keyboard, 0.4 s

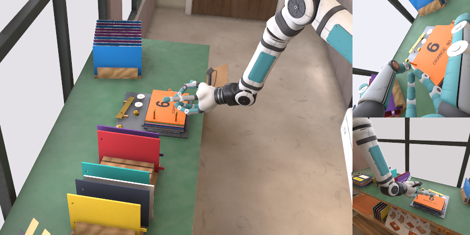R 63 941 1315, -86 41 32, 28 88 -39, 11, tips 0 -14 147, 112 -37 130, 8 11 146, -8 11 147, -111 -36 131. Base. Camera 1076, 4 61 79, 100 -6 0

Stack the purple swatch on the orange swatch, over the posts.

> a59 r29 s58 k18 e17 l15 x1 little -1 0 -1
